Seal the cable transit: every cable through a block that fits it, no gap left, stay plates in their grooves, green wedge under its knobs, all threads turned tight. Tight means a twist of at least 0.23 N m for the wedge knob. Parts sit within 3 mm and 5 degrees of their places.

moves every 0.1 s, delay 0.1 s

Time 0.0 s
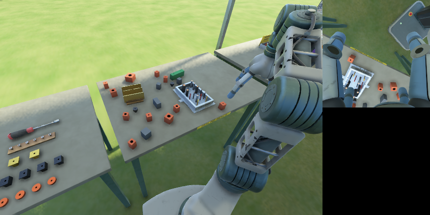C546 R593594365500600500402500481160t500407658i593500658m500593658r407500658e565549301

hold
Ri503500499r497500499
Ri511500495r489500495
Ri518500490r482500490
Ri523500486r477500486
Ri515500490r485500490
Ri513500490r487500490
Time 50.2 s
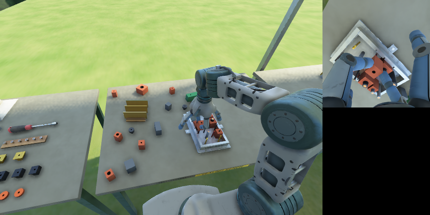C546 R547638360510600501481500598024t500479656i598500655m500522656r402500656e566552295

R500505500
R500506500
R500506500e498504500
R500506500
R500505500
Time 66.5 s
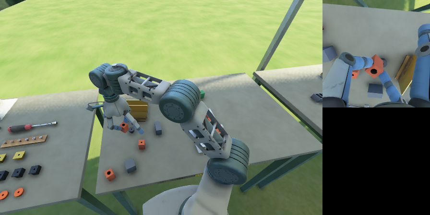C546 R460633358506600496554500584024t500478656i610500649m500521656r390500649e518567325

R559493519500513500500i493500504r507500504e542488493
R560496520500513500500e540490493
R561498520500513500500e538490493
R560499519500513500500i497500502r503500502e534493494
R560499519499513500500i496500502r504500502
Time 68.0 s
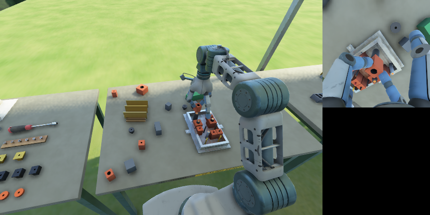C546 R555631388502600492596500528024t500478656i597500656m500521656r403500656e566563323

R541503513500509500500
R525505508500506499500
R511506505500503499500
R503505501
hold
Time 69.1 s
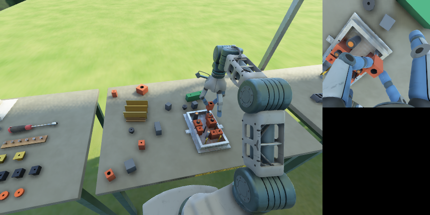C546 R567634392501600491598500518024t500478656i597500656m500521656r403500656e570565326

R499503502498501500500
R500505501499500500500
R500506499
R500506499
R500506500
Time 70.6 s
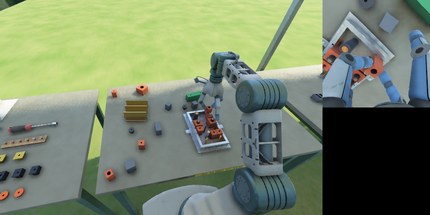C546 R567642393501599489598500518024t500478656i597500656m500521656r403500656e570567328

R500506500
R500506500
R500506500e501505500
R500506500
R500505500
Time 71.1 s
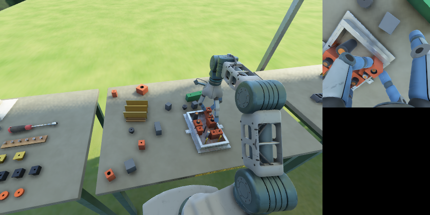C546 R567646393501599489598500518024t500478656i597500656m500521656r403500656e570569329

R500505500
R500506500
R500505500
R500502500
hold
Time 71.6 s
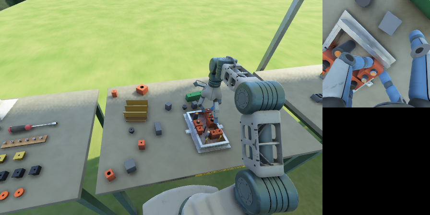C546 R567648393501599489598500518024t500478656i597500656m500521656r403500656e570569329

hold
hold
R500498500t500507497m500489495
R500495500t500502499m500497498
R500488500t500499500m500501500
R498481499500499500500t500496500m500503500
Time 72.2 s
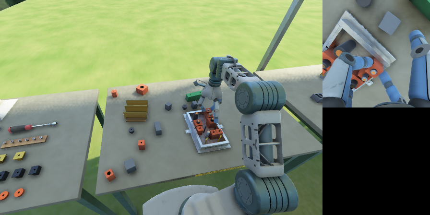C546 R567646393501599490598500518026t500477656i597500656m500522656r403500656e570569329

R489473494500494501500t500495500i502500499m500506500r498500499
R476471487501487501500t500480500i514500492m500521500r486500492
R461479478501482502500t500480501i515500491m500522501r480500488
R452489472501479502500i515500491r480500487
R448496470501477502500i514500490r487500490
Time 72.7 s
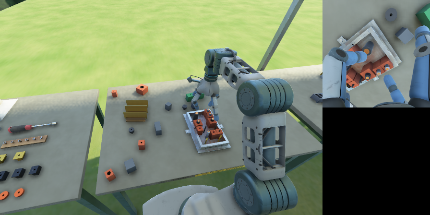C546 R555635386501600491593502537064t500457657i609500650m500541657r388500648e567563323

R446499469501477502500i512500491r492500493
R446500469501477503500i508500493r495500495e487495481
R446500469501477503500i505500495r496500497e487497483
R447500469501477502500e485497486
R446500470501477502500
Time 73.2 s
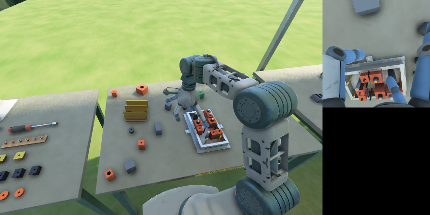C546 R527634370501600495570503572072t500454657i623500639m500546657r377500639e559559311

R446500470501477502500
R447500469501477502500
R447500469501477501500
R446500470501477501500
R446503470501477501500
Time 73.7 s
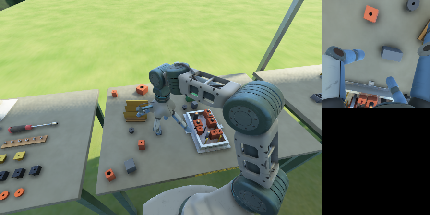C546 R496635353501600498530502595072t500454657i624500638m500546657r376500638e548557307

R448506471501478501500e475506501
R456511475501480501500e476508501
R466516480501483501500
R480516489501489501500
R492513496501495501500
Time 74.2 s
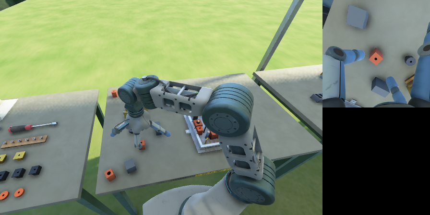C546 R475641341501600500497500600072t500454657i624500638m500546657r376500638e537559307

R499507499500498501500
hold
hold
hold
R499507501t500511500m500489500
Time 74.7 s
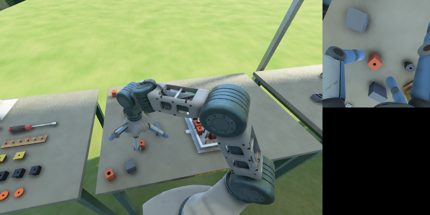C546 R475642341500600500495500600072t500454657i624500638m500546657r376500638e537560308

R499515501500501500500t500512500
R499519501t500512500m500488500
R499517500t500512500m500488500e496500504
R500512500t500512500m500488500
R500506500t500511500m500488500
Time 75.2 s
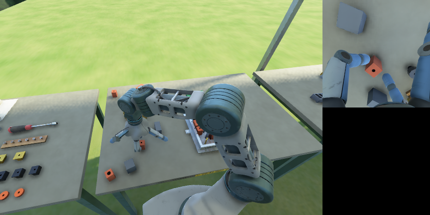C546 R474650341500600500496500600037t500473657i624500638m500529657r376500638e535561309

Rt500503499m500495499
Rt500507497i497500502m500489496r503500502
Rt500511495i494500505m500483492r506500506
Rt500512495i493500506m500483492r507500506
R500496500i493500505r507500505
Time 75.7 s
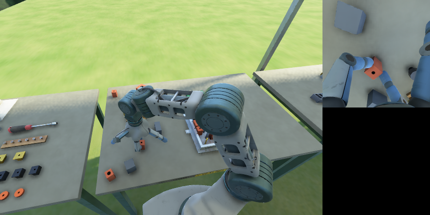C546 R474651341500600500496500600024t500479656i619500642m500522657r381500643e534561309

R500490501500501500500i493500505r507500505
R503478501500504500500i493500505r507500505
R508468502500509500500i493500505r507500505
R524465506500517500500i493500505r507500505
R540469512500524500500i493500504r507500504
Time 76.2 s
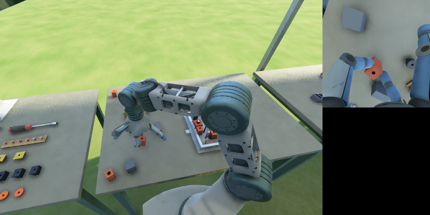C546 R479639342500600500510500600024t500479656i609500650m500522657r391500650e541557307

R552477515500527500500i493500504r507500504
R557485516500527499500i493500504
R558492516500527499500i493500504r506500503
R558496516500527500500e526497483
R558498516500527500500e523499484
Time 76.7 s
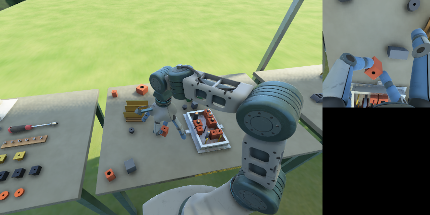C546 R508632350499600501556500583024t500479656i599500655m500522657r400500655e557553299

R559499516500527499500r503500501e520499487
R558500517499527499500
R558500517500527500500
R559500516500527500500
R557500516500526499500
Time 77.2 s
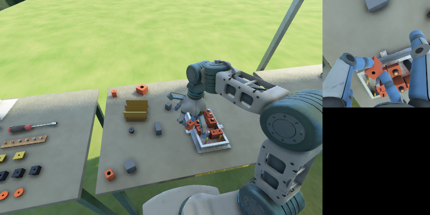C546 R539631359499600500589501546024t500479656i598500656m500522657r403500656e567552294

R550501514500523499500
R540503511500519499500
R526505507500512500500
R512506504500506500500
R503504502
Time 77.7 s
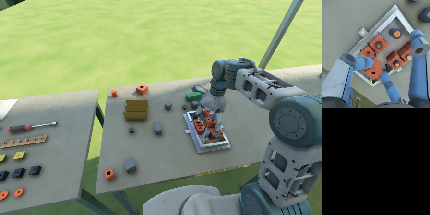C546 R557633364499600500598501519024t500479656i598500656m500522657r403500656e571553295

R501502501501501499500
R500500500
hold
hold
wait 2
R498501500498500500500
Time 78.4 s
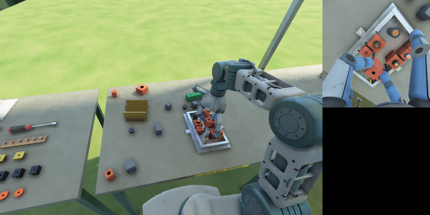C546 R557634364500600501598500518024t500479656i598500656m500522657r403500656e571553295

R497501501497499500500
R498503501
R499505500
R500506499
R500506500
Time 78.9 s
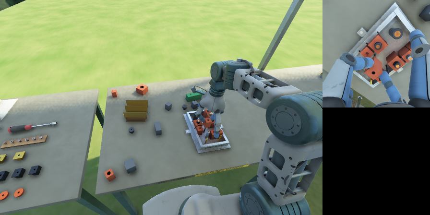C546 R556635364500600498598500519024t500479656i598500656m500522657r403500656e570553297

R500505500
R500505500
R500506500
R500506500
R500506500
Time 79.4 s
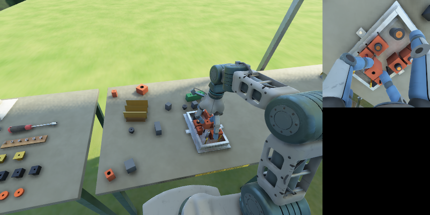C546 R556638364500600498598500519024t500479656i598500656m500522657r403500656e570554297

R500506500
R500506500
R500505500
R500505500
R500505500
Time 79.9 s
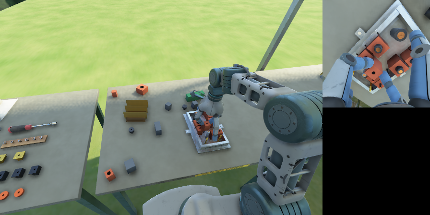C546 R556641364500600498598500519024t500479656i598500656m500522657r403500656e570554298

R500504500
hold
hold
hold
R500498500t500505498m500491496
R499496500t500501500m500499500
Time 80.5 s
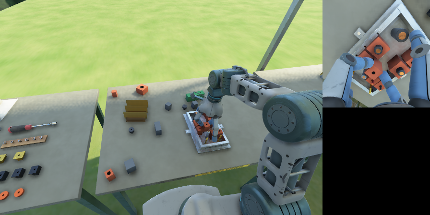C546 R556643364500600498598500519024t500479656i598500656m500522657r403500656e570554298

R495489498500496500500t500498500m500502500
R489484494500491500500t500496500m500504500
R474484486500484499500t500490500i506500497m500509500r494500497
R458488478501477499500t500478501i515500491m500521499r486500492e490497484
R447494472501473499500t500480501i515500491r485500491
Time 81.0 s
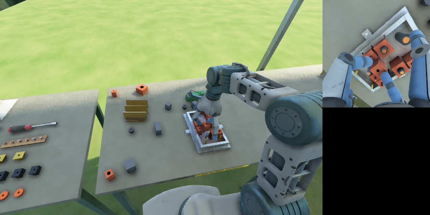C546 R551637361501600498595500531035t500474657i599500656m500528657r402500655e569552295

R443497468500471500500i514500490m500513500r482500488
R441500469500470500500i513500490r486500490
R441500469500469499500i511500491r489500492
R442500468500469499500
R442500469499470499500r496500497e485498513
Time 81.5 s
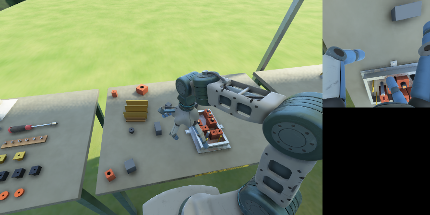C546 R522636346503600501567497575072t500454658i620500642m500546657r380500641e563551291

R442500470499470499500e482498519
R441500470499470499500i501500499e476499522
R442500469499470499500e470501521
R442500468500469499500e464502519
R441500469500469499500
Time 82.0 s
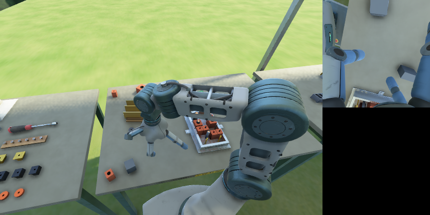C546 R488635328505600503512497599073t500454658i624500638m500546657r376500638e548551302

R441500469499470498500
R442502469499470498500
R443504469499470499500
R451509473499474499500
R461513479499478499500
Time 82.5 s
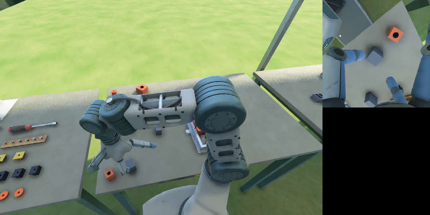C546 R458636312507600505457499590073t500454658i624500638m500546657r376500638e521555305

R477515488499486499500
R490513495500492500500
R498508499
hold
hold
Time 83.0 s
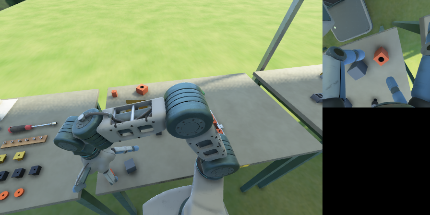C546 R449643307507600506441500581073t500454658i624500638m500546657r376500638e514557305

hold
R499507500500501500500t500512500m500488500
R498514500500502500500
R498518501t500512500m500488500
R499516501499501501500t500513500m500488500
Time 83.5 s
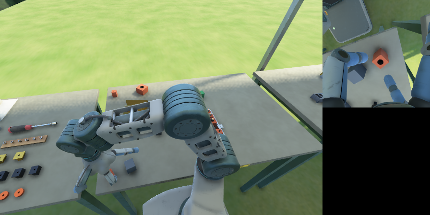C546 R449647307507600505443500582050t500466658i624500638m500535657r376500638e512559305

R500512500t500512500m500488500
R500506500t500506500m500488500
Rt500505500m500495500
Rt500502500
Rt500506498i499500501m500495497r501500501
Rt500509496i495500504m500487494r504500504
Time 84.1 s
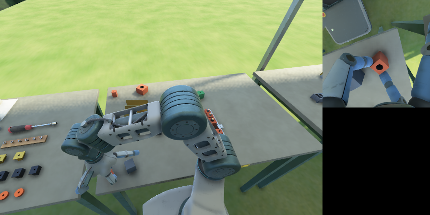C546 R449651307507600505443500582028t500477658i624500638m500524658r376500638e512559305

R500496500t500512494i493500506m500482491r507500506
R501489500r507500506
R504477501500501500500i493500505m500482491r507500506
R510466504500503500500i493500505r507500505
R527464511500504500500i493500505r507500505
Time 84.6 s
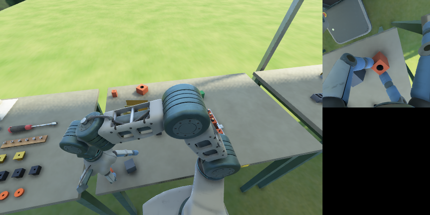C546 R449646307507600505443500583024t500479657i617500644m500522657r383500645e514558305

R544469519500505499500i493500505r506500504
R556478523500506499500i493500505r507500505
R559487525500507499500i493500504r507500504e555490494
R561493526500507499500i493500504r505500503
R562496525500506499500i492500504r501500500
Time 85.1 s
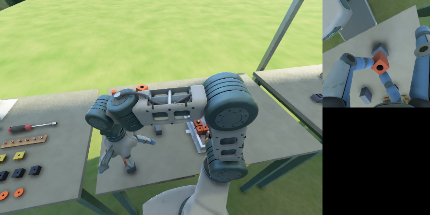C546 R475632318507600504453500588024t500479657i606500652m500522657r394500652e542550304

R561499525500506499500i493500504r502500501
R561500526500507499500r503500501
R561500526500507500500r504500502
R561501526500506499500
R561501526501506499500r505500502
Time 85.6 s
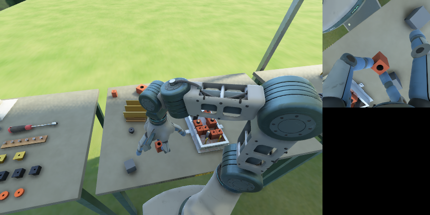C546 R503631330507600503462500593024t500479657i598500656m500522657r398500654e562549297

R561500526501506499500
R561500526500507499500
R561501526500507499500
R561501526500506499500
R560500525501506499500
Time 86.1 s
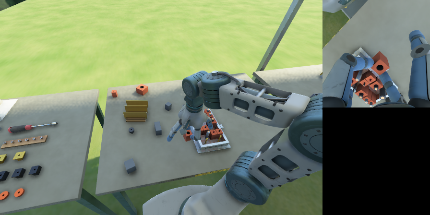C546 R539631344507600502474500597024t500479657i598500656m500522657r403500656e572549285

R553502523501506499500
R543504519501505499500
R527506513
R513507507500502499500
R504505503
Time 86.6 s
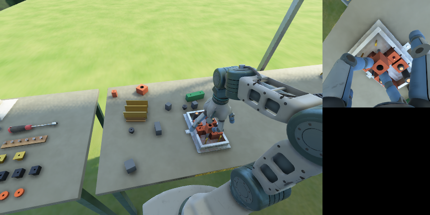C546 R560633353507600501481500598024t500479657i598500656m500522657r403500656e571549286

hold
hold
hold
hold
R500500500500499502500
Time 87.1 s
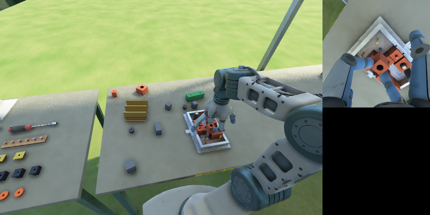C546 R561634354508600501482500598024t500479657i598500656m500522657r403500656e572549286

R500501499500499504500
R501503499500500504500
R500505500
R500506500
R500506500
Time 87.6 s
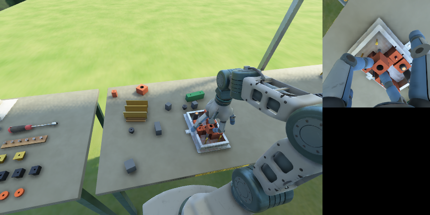C546 R561636354504600501482499598024t500479657i598500656m500522657r403500656e572549286

R500505500
R500505500
R500506500
R500506500
R500506500
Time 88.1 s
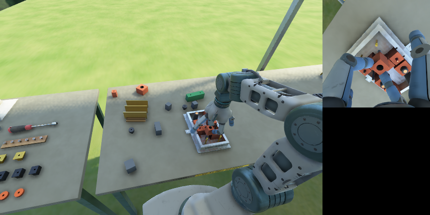C546 R561639354504600501482499598024t500479657i598500656m500522657r403500656e572549287

R500505500
R500505500
R500506500
R500506500
R500506500
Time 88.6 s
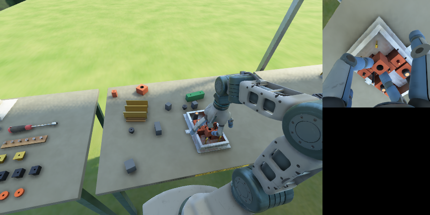C546 R561642354504600501482499598024t500479657i598500656m500522657r403500656e571549288

R500505500
R500505500
hold
hold
hold
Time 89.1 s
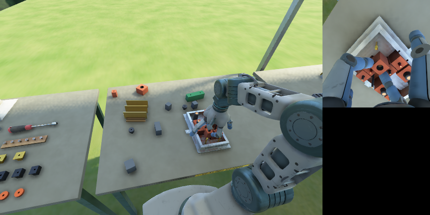C546 R561644354504600501482499598024t500479657i598500656m500522657r403500656e571549289

R500499500t500507497m500487494
R500496500t500502499m500496498
R500489500t500499500m500501500
R500483500t500497500m500504500
R500483500t500494500i502500499m500505500r498500499
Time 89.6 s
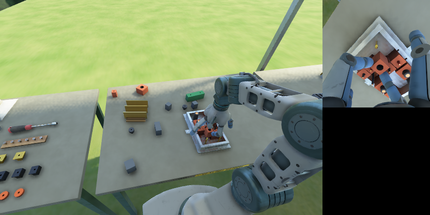C546 R561640354503600501482499598028t500477657i598500656m500525657r403500656e572549287

R499487500t500492500i514500492m500507500r487500493
R499493500t500494500i520500488m500504500r485500492
Ri520500487r481500489
Rr484500489
Ri508500493r488500491
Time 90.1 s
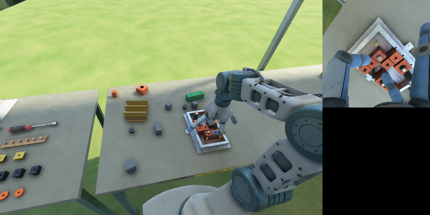C546 R561637354504600501482499598041t500470657i618500643m500530657r384500645e572549286

Ri505500495r493500494
Rt500484501i505500496m500509501r507500505
Ri505500495r510500508
Rt500484500i505500495m500509500r514500510
Ri504500495m500509500r514500509
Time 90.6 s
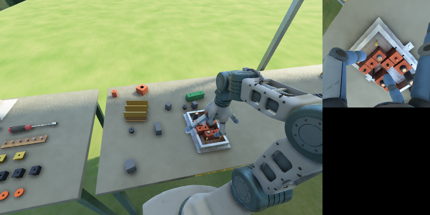C546 R561637354504600501482499598064t500455658i626500637m500538658r387500647e572549286

Rm500509500r514500509
Ri502500498m500510500r515500508
Rr515500507
Rr516500507
Rr516500506
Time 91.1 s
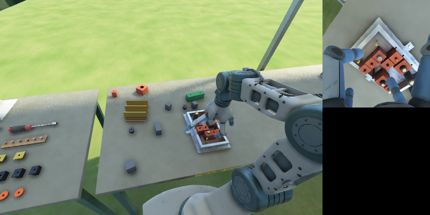C546 R561637354504600501482499598079t500451657i628500634m500549658r409500659e572549286

Rr516500505
Rr516500504
Rr516500504
Rr516500503
R500499501r517500502
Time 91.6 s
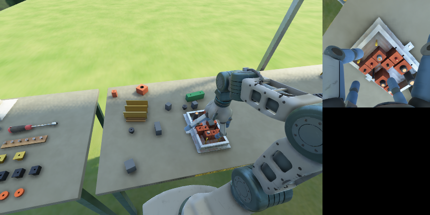C546 R561637354504600501482499598079t500451657i628500634m500550658r430500665e572549286

R498493502500501501500r517500501
R494487506501502501500r517500500
R484485517502505503500r517500500
R472487529503507505500r516500499
R461492540503509506500r516500498e491503533
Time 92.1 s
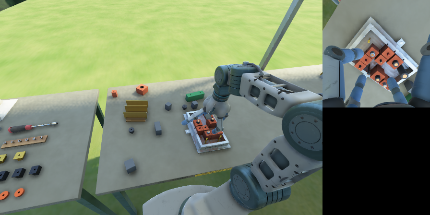C546 R554631361499600504488496599080t500451657i628500634m500550658r456500667e570549290

R455496545503510507500r516500497
R454499546504510508500r516500497
R453500548504510509500r516500496
R453501548504511509500r516500495
R453501548504511509500r515500494
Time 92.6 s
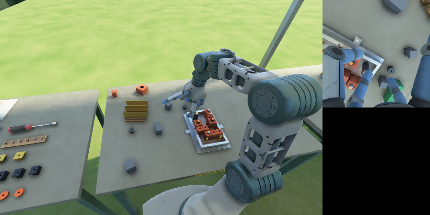C546 R530630385488599510508491599080t500451657i629500634m500550658r479500662e562552312

R453500548503510509500r515500494
R453500548503510509500r515500493
R453500548503510509500r514500492
R452500548503510509500r514500492e477519539
R453500548503510510500r513500491
